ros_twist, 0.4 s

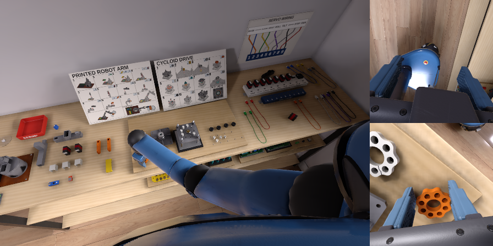R 483 80 887, 0 0 -100, -74 67 0, 54. L 102 548 1012, 0 1 -100, 100 -8 0, 94. Base. Head -15 57. Camera 98 -18 1758, 53 -14 -84, -26 -97 0

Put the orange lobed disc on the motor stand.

right_twist: {linear: {x: 0.029, y: -0.112, z: 0.101}, angular: {x: 0.00, y: 0.00, z: 0.00}}
right_gripper: {position: 0.050}
left_twist: {linear: {x: 0.000, y: 0.000, z: 0.000}, angular: {x: 0.00, y: 0.00, z: 0.00}}
left_gripper: {position: 0.094}
cmd_vel: {linear: {x: 0.000, y: 0.000}, angular: {z: 0.000}}
head: {pan: 0.00, tilt: 0.00}
